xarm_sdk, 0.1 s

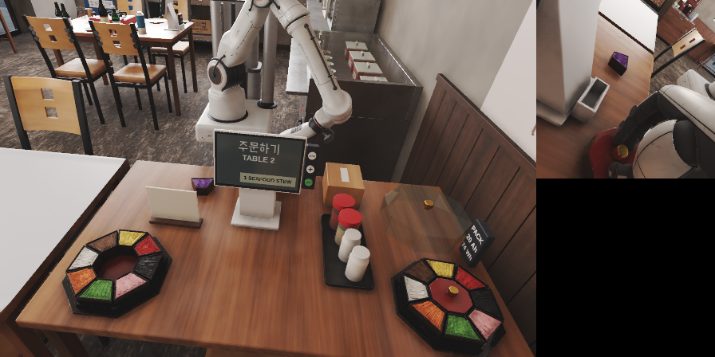R 346 267 58, 1 0 -100, -10 -100 0, 28, tips 22 39 177, 34 88 178, 9 88 178, -14 57 94, -30 55 85. Base. Camera 1275 241 719, -80 -4 -60, -8 100 5
arm.set_servo_cartesian([345.6, 266.7, 57.9, -179.8, -0.3, -5.7])
arm.set_gripper_position(172)
arm.move_thumb(21.6, 38.7, 176.9)
arm.move_index(33.9, 87.7, 178.4)
arm.move_middle(9.1, 87.6, 178.3)
arm.move_ring(-13.9, 57.4, 93.8)
arm.move_little(-30.1, 55.2, 84.8)
base.move(0.0, 0.0, 0.0)

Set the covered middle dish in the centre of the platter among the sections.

arm.set_servo_cartesian([345.7, 266.8, 57.7, -179.9, -0.3, -5.7])
arm.set_gripper_position(112)
arm.move_thumb(21.6, 44.3, 176.9)
arm.move_index(33.9, 81.7, 178.4)
arm.move_middle(9.1, 81.6, 178.3)
arm.move_ring(-14.0, 57.7, 93.7)
arm.move_little(-29.8, 55.1, 84.8)
